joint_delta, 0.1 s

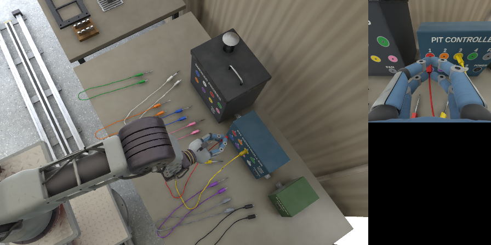R joints 8 70 110 -12 -71 89, 801 -49 136, 94 6 -34, 7 -100 1, 0, tips 18 -3 148, 18 8 148, -18 8 147, -18 -10 147. Torso joints 615. Base. Camera 538 -224 1175, 15 29 -95, 88 -47 0

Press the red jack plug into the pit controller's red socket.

R500500501500500500500t500512494i500482491m500484493r500517492 B500500500
